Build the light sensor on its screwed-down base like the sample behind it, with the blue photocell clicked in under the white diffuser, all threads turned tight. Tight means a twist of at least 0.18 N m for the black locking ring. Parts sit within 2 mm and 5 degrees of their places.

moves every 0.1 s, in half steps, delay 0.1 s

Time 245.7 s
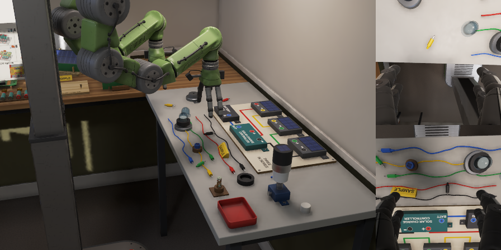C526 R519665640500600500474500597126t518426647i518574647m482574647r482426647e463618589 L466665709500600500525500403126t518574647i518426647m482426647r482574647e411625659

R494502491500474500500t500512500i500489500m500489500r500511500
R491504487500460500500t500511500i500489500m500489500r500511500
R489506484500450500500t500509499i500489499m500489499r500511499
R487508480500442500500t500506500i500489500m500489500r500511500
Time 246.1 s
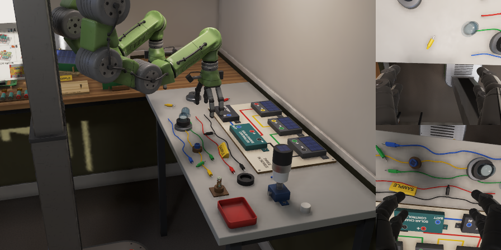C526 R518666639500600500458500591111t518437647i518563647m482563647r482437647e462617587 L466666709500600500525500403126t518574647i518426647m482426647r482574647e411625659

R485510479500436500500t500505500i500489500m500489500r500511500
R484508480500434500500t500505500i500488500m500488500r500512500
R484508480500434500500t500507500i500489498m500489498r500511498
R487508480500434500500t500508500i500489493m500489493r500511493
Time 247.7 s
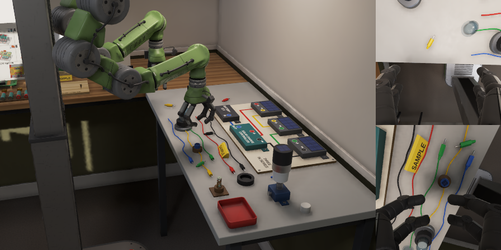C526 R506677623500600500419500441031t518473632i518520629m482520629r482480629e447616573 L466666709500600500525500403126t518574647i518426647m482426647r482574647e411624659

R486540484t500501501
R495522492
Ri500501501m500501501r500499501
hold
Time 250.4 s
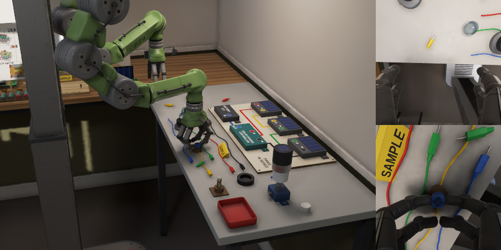C526 R504696619500600500419500441017t518484629i518516629m482507624r482493624e445623571 L466665709500600500525500403126t518574647i518426647m482426647r482574647e411624659

R498462499
R498448499m500487493
R498438499t500516490i500476484r500513491
R498430499
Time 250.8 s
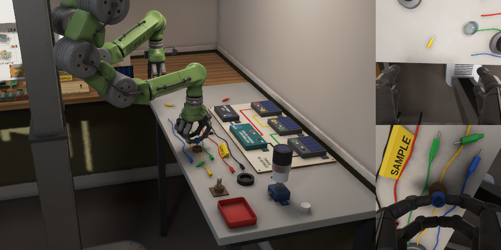C526 R504689619500600500419500441016t518485630i518516631m482506626r482494626e445621571 L466665709500600500525500403126t518574647i518426647m482426647r482574647e411624659

R498434499500500500500
R500446500
R498466499
hold
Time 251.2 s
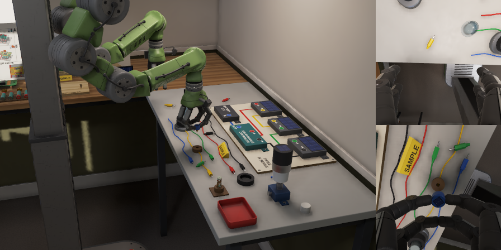C526 R504676619501600501419501441016t518485630i518516631m482506626r482494626e444617570 L466665709500600500525500403126t518574647i518426647m482426647r482574647e411624659

R498496499
hold
hold
hold
Le503512502
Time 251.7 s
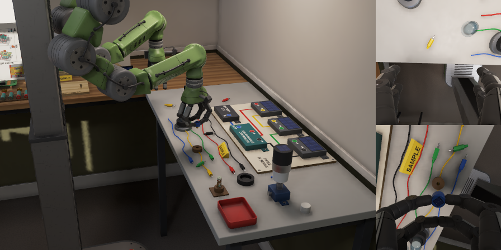C526 R504674619500600500419500441016t518485630i518516631m482506626r482494626e444616571 L466665709500600500525500403126t518574647i518426647m482426647r482574647e411624659

Re500496500
Rt500515491r500512492e500490500 Le505514503
hold
hold
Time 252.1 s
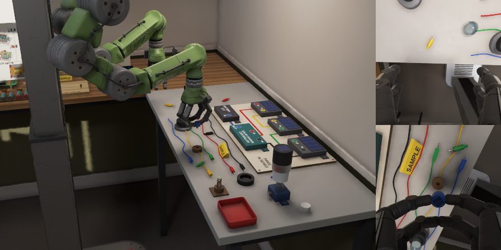C526 R504674619500600500420500441016t518485630i518516631m482506626r482494626e444615571 L466665709500600500525500403126t518574647i518426647m482426647r482574647e412626659

hold
hold
B500500501
B502501507
B505503519
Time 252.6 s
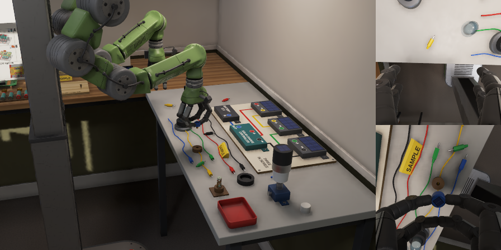C526 R504674619500600500420500441016t518485630i518516631m482506626r482494626e444615571 L466665709500600500525500403126t518574647i518426647m482426647r482574647e412627660

B508504532
B511506544
B513508554
B515509564
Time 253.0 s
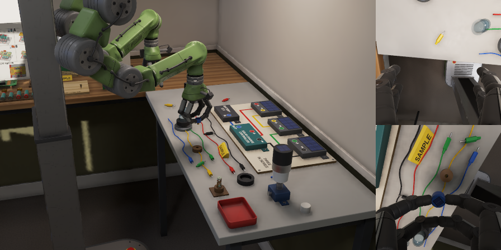C526 R505674629500600500425501434016t518485630i518516631m482506626r482494626e450615576 L459665715500600500533500406126t518574647i518426647m482426647r482574647e410627662

B517510571
B518511576
B518511578
B518511579
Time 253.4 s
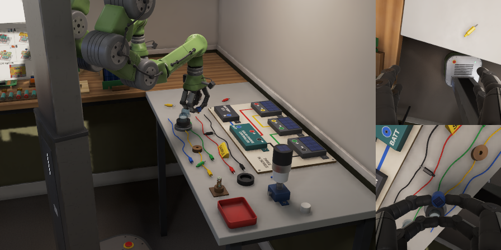C526 R505674655500600500439500420016t518485630i518516631m482506626r482494626e461615591 L443665730500600500552500414126t518574647i518426647m482426647r482574647e405627667

B518511577
B518511574
B516510568
B514508560
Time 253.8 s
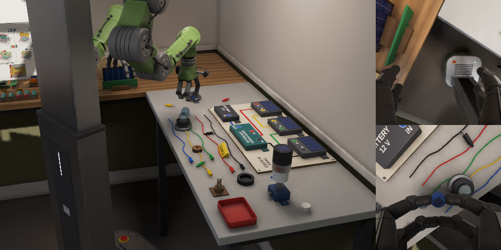C526 R498674682500600500459500409016t518485630i518516631m482506626r482494626e470615610 L421665741500600500569500428126t518574647i518426647m482426647r482574647e398627672

B512507550
B510505539
B507504527
B503502514
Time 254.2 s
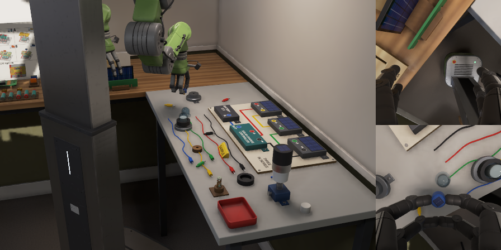C526 R490674700500600500473500404016t518485630i518516631m482506626r482494626e473615624 L405666746500600500580500440126t518574647i518426647m482426647r482574647e392627674

hold
hold
hold
hold
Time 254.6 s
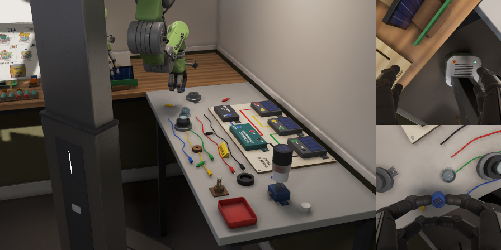C526 R488674702500600500476500403016t518485630i518516631m482506626r482494626e473615626 L402665746500600500581500442126t518574647i518426647m482426647r482574647e391627674

hold
hold
R509500527
R516498556
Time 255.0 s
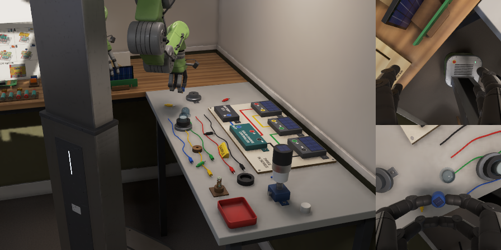C526 R488674702500600500476500403016t518485630i518516631m482506626r482494626e473615626 L402665746500600500581500442126t518574647i518426647m482426647r482574647e391627674

R527498588
R533500607
R535500615
R534506611
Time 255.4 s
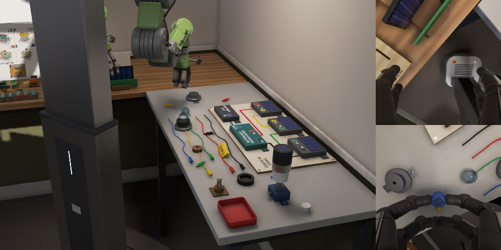C526 R493675719500600500476500403016t518485630i518516631m482506626r482494626e477615644 L402665746500600500581500442126t518574647i518426647m482426647r482574647e391627674

R528524594502502499500
R521542571
R514552544
R507552523
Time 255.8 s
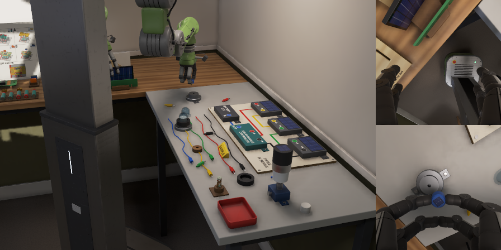C526 R499680739500600499475499403016t518485630i518516631m482506626r482494626e482611664 L402666747500600500581500442126t518574647i518426647m482426647r482574647e391627674

R502534508
hold
hold
hold
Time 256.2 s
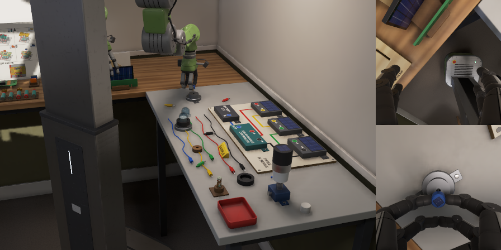C526 R500687743500600500475500403016t518485630i518516631m482506626r482494626e483613668 L402665746500600500581500442126t518574647i518426647m482426647r482574647e391627674

hold
R501500497
hold
R503500495
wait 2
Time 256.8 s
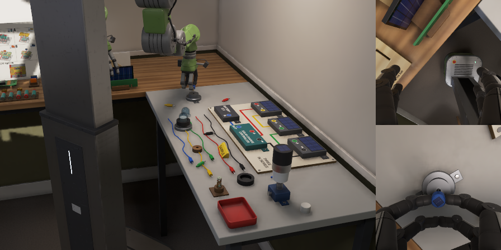C526 R501687742500600500475500403016t518485630i518516631m482506626r482494626e483613668 L402666747500600500581500442126t518574647i518426647m482426647r482574647e391627674

hold
R501510497
R504520499
R503520497
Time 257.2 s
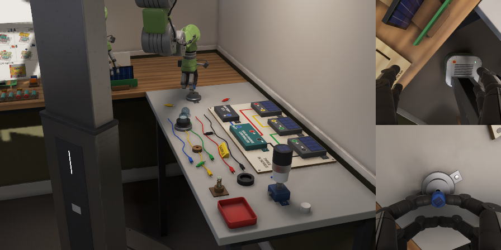C526 R501688742500600500475500403016t518485630i518516631m482506626r482494626e483613668 L402665746500600500581500442126t518574647i518426647m482426647r482574647e391627674

R501514497
R501514497
R501516497
hold
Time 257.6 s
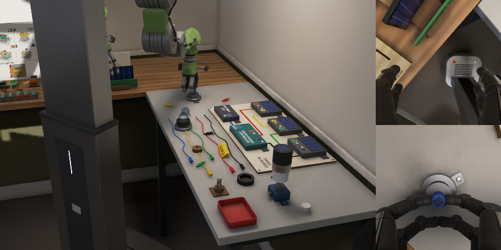C526 R501691742500600500475500403016t518485630i518517631m482506626r482494626e484614668 L402665746500600500581500442126t518574647i518426647m482426647r482574647e391627674

R501510497
Rt500515492i500475483m500487491r500513491
hold
Rt500511494i500480488m500490493r500510493
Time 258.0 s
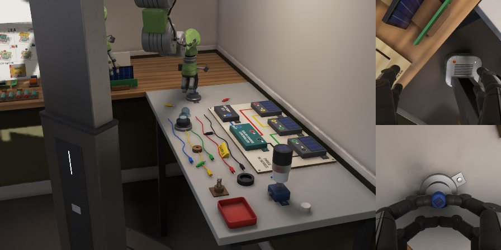C526 R501692742501600500475500403016t518485630i518517630m482506626r482494626e484614669 L402665746500600500581500442126t518574647i518426647m482426647r482574647e391627674

R501506497t500504498i500492497m500496498r500504498
R501502497t500499500i500500501m500501500r500499500
Rt500498500i500501501
Rt500498500i500501500m500502500r500498500
Rt500498500i500502500m500503500r500497500
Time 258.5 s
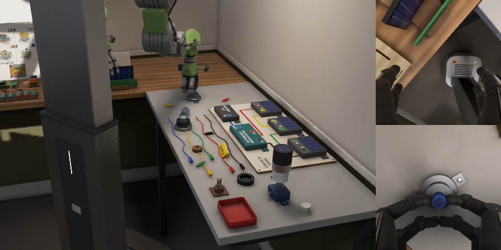C526 R502692742500600500475500403019t518483630i518519631m482507627r482493627e484614669 L402666747500600500581500442126t518574647i518426647m482426647r482574647e391627674

R499496496t500494501i500505500m500508501r500492501
R499478496i500508500m500512503r500488503
R499464498i500505500m500511503r500489503
R499470498t500499500i500501500
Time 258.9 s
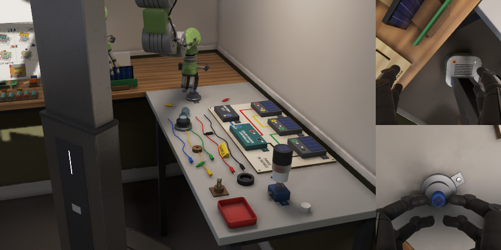C526 R501690742500600500475500403031t518478631i518524631m482516628r482484628e484614668 L402665747500600500581500442126t518574647i518426647m482426647r482574647e391627674

Ri500497500m500504501r500496501
Rm500502501r500498501
hold
Rt500505500i500498500m500498501r500502501
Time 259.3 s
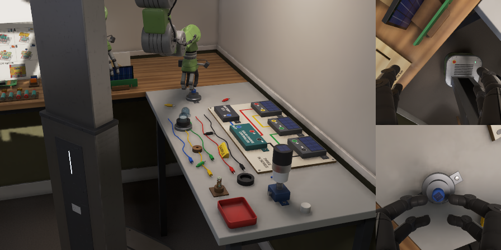C526 R501687742500600500475500403030t518477630i518523631m482522630r482478630e484613668 L402665746500600500581500442126t518574647i518426647m482426647r482574647e391627674

Rt500506500i500495500m500495500r500505500
R499498498i500495500m500495500r500505500
Rt500503500i500495500m500495500r500505500
Rt500502500i500495500m500495500r500505500
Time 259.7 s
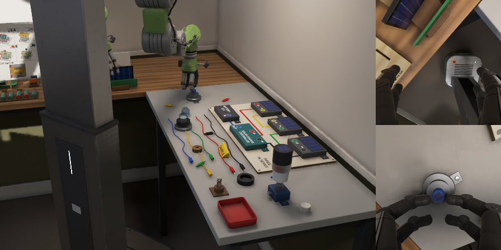C526 R501687742500600500475500403020t518483630i518518631m482518630r482483630e484613668 L402665746500600500581500442126t518574647i518426647m482426647r482574647e391627674

Rt500502500i500495500m500495500r500505500
Rt500503500i500495500m500495500r500505500
Rt500503500i500495500m500495500r500505500
Rt500504500i500495500m500495500r500505500
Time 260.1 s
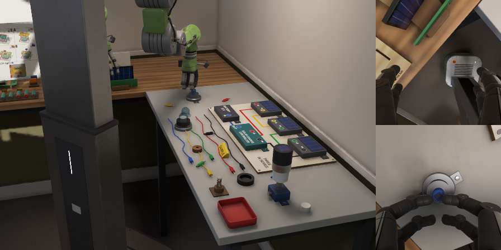C526 R501687742500600500475500403011t518486631i518513631m482512631r482488631e484613668 L402665746500600500581500442126t518574647i518426647m482426647r482574647e391627674

Rt500504500i500495500m500495500r500505500
Rt500504500i500495500m500495500r500505500
Rt500504500i500495500m500496500r500504500
R499500498t500504500
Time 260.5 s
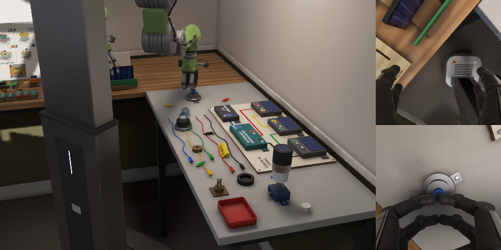C526 R501687742500600500475500403000t518490631i518507631m482507631r482493631e484613668 L402665746500600500581500442126t518574647i518426647m482426647r482574647e391627674

R499508498t500505500
R501516497t500502498i500496497m500495497r500505497
R501520497t500502498i500495497m500494497r500506497
R501526496t500507495i500487492m500486491r500514491
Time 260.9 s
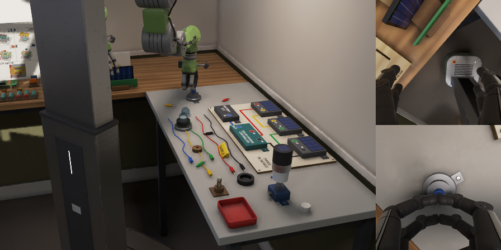C526 R501689743500600500475500403000t518493630i518505630m482506631r482494631e484613668 L402665746500600500581500442126t518574647i518426647m482426647r482574647e391627674

R500532494t500513492i500480487m500478484r500522484
R499536492t500515490i500477484m500475480r500525480
R500530494
Rt500514492i500477485
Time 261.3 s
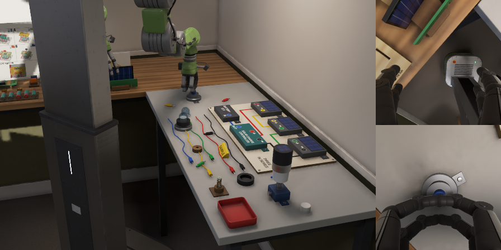C526 R501691743501600501475501403000t518494627i518505627m482506631r482495631e484614669 L402665746500600500581500442126t518574647i518426647m482426647r482574647e391627674

hold
hold
R500504494t500511494i500480488m500479484r500521484
R500478494t500501498i500493496m500492492r500507492
R501448496t500490503i500510501m500509499r500491499
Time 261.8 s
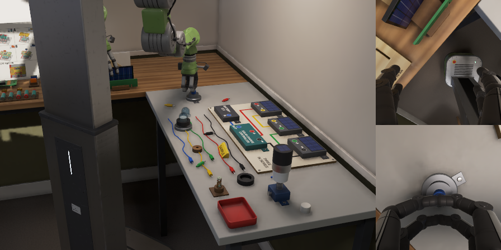C526 R501690743501600500475501403000t518494628i518504628m482505631r482495630e484614669 L402665746500600500581500442126t518574647i518426647m482426647r482574647e391627674

R501422497t500486502i500517502m500515500r500484500
R498426494r500486502
R496444495
R499472496e502482506
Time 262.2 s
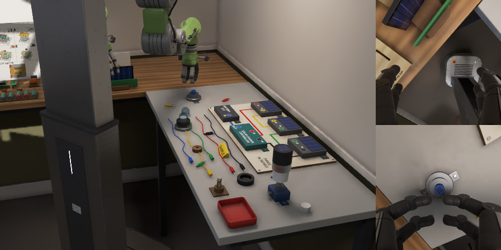C526 R502678743500600501475501403020t518481631i518517630m482517630r482483630e483611667 L402665747500600500581500442126t518574647i518426647m482426647r482574647e391627674

R502490499i500501500
hold
hold
B499499499
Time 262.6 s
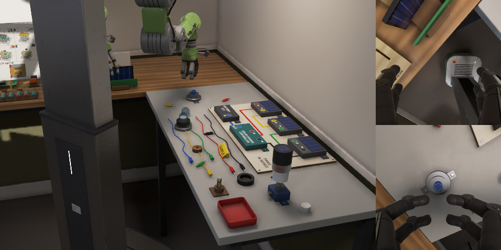C526 R501674742500600500475500403025t518479631i518520631m482520630r482480630e483609667 L402666746500600500581500442126t518574647i518426647m482426647r482574647e391627674

B494493492
R499498496 B484481480
B474469467
B467462458
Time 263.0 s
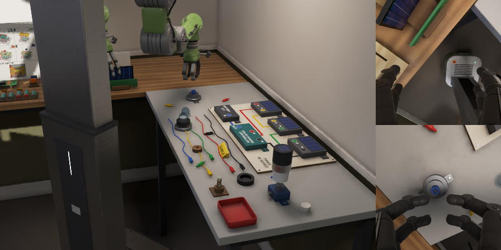C526 R504675738500600499473499404025t518479631i518520631m482520630r482480630e485609661 L405666744500600499580499440126t518574647i518426647m482426647r482574647e393627670

B466460456
B469464461
B478473472
B489488486
